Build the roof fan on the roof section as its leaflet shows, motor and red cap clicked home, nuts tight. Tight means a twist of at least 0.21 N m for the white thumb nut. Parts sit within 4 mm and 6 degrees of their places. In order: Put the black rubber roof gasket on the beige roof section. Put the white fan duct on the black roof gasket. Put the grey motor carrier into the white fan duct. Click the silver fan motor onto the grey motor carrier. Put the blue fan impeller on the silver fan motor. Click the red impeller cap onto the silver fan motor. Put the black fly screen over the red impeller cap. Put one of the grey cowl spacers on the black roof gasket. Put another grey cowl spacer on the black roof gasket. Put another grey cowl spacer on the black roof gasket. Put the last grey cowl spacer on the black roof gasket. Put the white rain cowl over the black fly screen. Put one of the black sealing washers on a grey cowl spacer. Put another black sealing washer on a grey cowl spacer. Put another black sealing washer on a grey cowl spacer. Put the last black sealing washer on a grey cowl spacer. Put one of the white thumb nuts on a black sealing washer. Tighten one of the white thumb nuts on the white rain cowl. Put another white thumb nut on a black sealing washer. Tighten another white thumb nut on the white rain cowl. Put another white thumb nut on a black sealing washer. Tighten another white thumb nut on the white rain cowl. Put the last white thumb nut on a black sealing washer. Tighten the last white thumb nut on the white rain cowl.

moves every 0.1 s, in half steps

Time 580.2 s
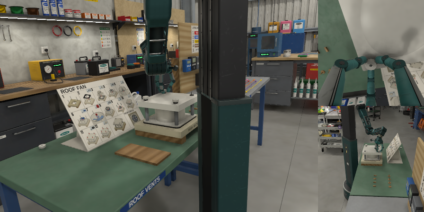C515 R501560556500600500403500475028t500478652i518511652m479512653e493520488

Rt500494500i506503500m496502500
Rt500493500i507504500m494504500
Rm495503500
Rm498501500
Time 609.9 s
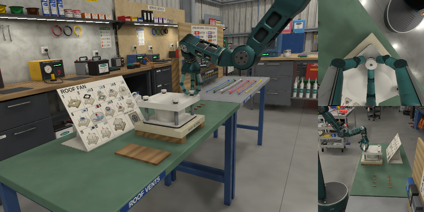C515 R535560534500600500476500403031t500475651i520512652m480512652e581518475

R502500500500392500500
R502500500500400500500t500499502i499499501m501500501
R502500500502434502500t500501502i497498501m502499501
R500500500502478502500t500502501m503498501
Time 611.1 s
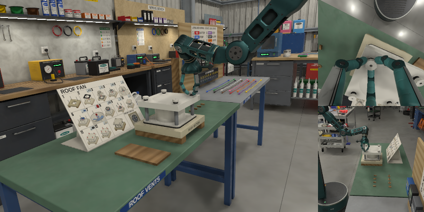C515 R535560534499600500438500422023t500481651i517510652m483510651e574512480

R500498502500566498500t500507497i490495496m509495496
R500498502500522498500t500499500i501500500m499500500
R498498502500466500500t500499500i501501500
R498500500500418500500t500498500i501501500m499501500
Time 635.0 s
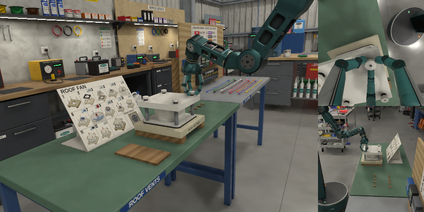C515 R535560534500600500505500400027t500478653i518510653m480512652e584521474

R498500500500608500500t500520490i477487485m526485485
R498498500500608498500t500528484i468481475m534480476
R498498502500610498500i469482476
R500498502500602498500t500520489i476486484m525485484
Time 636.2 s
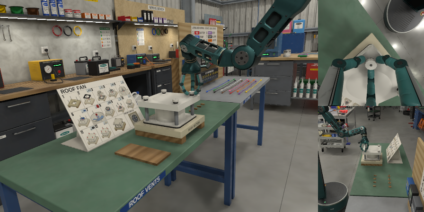C515 R535560534500600499486499401033t500474652i520512651m478513652e582519475

R502502500502392500500
R502500500500400502500t500501501i500500501m501499501
R500498500500434502500t500507501i498499501m503498501
R500500500500478500500t500504501i497498501
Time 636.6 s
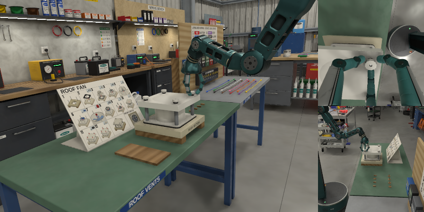C515 R535560534500600500552500415033t500476653i521512652m478512653e589523474

R500502500500538500500t500505500i496498500m505497500
R500502498500586500500t500501500i496497500m505497500
R500500498500606500500t500502499i499499499m502499499
R500500500500608500500t500513494i487493493m514492492
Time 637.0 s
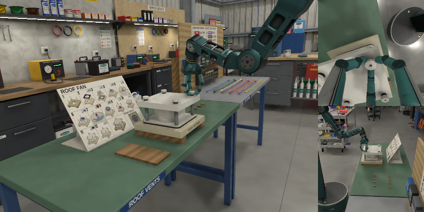C515 R535560533500600500504500400027t500478653i518510653m481511654e584521474

R500500502500608498500t500523489i476486485m525486484
R500498502500608498500t500527485i472483480m530482478
R500498500500608500500t500527485i470483479m532482477
R500496500500600500500t500520489i477486485m525486484
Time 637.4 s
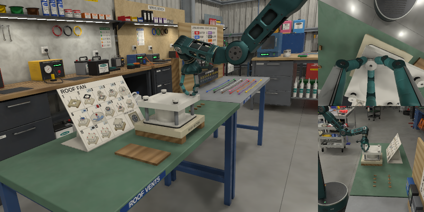C515 R535561534500600500429500429022t500481652i516509651m483510652e574512480

R500496500500566498500t500507497i492495496m509495496
R500498500500520500500t500499500i501500500m499500500
R500498500500462502500t500498500i501501500m499501500
R502498500500416500500t500498500i501501500m498501500
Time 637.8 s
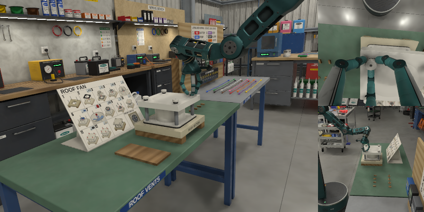C515 R535561534500600500419500442027t500478653i518511652m481511652e572509482

R502498500500396500500t500498500i501501500m498501500
R500500500500392500500t500495500i504502500m496502500
R500502500500392500500t500496500i504503500
R502502500500392500500
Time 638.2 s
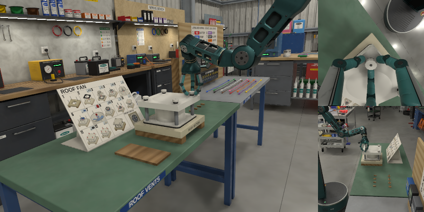C515 R535560534500600499486500401035t500474653i522512652m478513652e581519475

R502500500502392502500
R502500500502400502500t500503500i499499501m503498500
R502500500502434500500t500505500i493496501m504497500
R500500500500480500500t500505500i492495500
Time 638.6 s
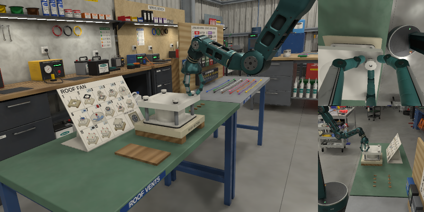C515 R535560534500600501552501415033t500476653i522513653m479512653e589523474

R500500498498538500500t500505500i495497500m504497500
R498500498498584500500t500505500i496498500m501500500
R498500500500604500500t500506497i492496496m508496496
R500502500500608500500t500516491i479488487m520488488
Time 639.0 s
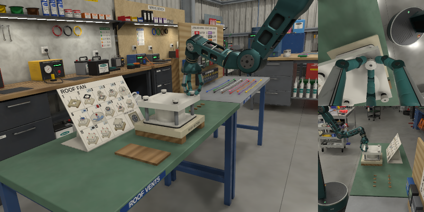C515 R535560534500600500505500400026t500479653i518510653m481511653e584520474

R498502500500610500500t500524486i469482477m530482479
R498500500500610498500t500524486m530483479
R498498500500608498500t500525485i468481475m532482477
R500498502500602498500t500520490i474485483m525486484
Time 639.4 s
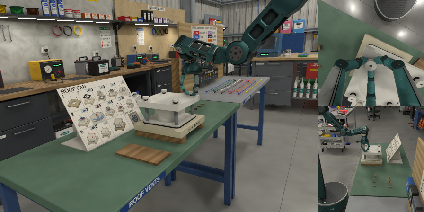C515 R535561533499600500430500428022t500480651i516509652m482510651e574512480

R500498502500568498500t500507497i491495495m509495496
R500498502500522498500t500499500i501500500m499500500
R500498502500464500500t500498500
R500498500498416500500t500498500i501500500m498501500
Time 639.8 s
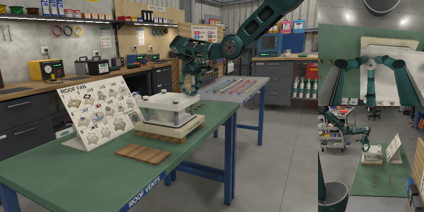C515 R535561534500600500419500442027t500478652i519511652m481511652e572509482

R502500500500396500500t500498500i501500500m498501500
R502500500500392500500t500497500i502501500m496502500
R502500500500392500500i502501499m498501500
R502500498500392500500t500499500
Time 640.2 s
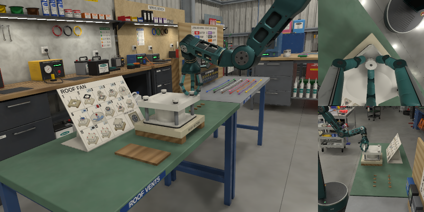C515 R535560534500600500486500401032t500475652i520512652m478513652e582519475

R502502498500392502500t500499500i503502500
R502500500502400502500m499501500
R500500502502438502500t500498501
Rm499501501
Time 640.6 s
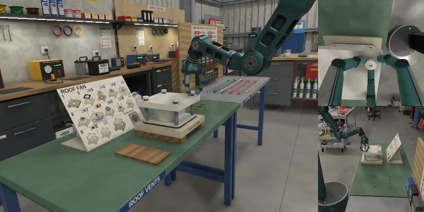C515 R535560534500600500551501414036t500474652i523513652m478513652e589523474

R500500500500498500500
hold
R500500498500500500500t500503500i498499500m502499500
R500500498500496500500t500506500i496498500m505497500
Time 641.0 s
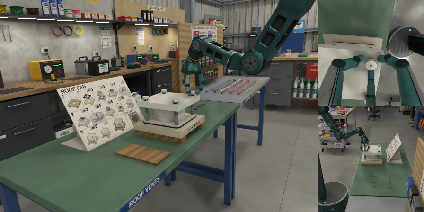C515 R535560534500600501552501415036t500473653i523513652m477513653e589523474

R502500500500500500500
R502502500498540500500t500506500i496498500m505497500
R500502498498584500500t500503500i496498500m505497500
R498500500500604498500t500501499i496498500m501500499
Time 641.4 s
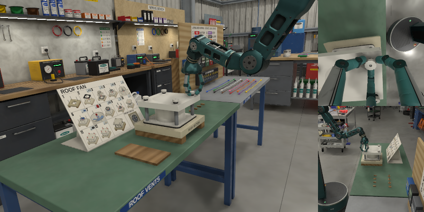C515 R535561534499600500524500403027t500478654i519511652m481511653e587522474

R500500500500608498500t500507497i494497497m508496496
R500500500500608500500t500517492i483490490m519489489
R500500502500608500500t500525487i473485482m529483481
R500498502500608498500t500527485i471483479m532482477
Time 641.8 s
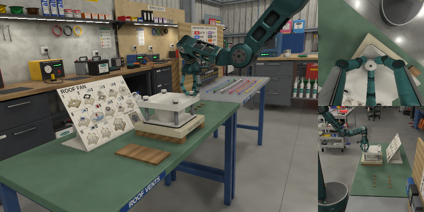C515 R535561534499600500446499416023t500480652i517510652m482510652e577515478

R500498500500602498500t500520490i478487486m524486485
R500496500500566498500t500506497i492495496m509495496
R500496500500520500500t500499500i501500500m499500500
R500498500500462502500t500498500i501501500m499501500
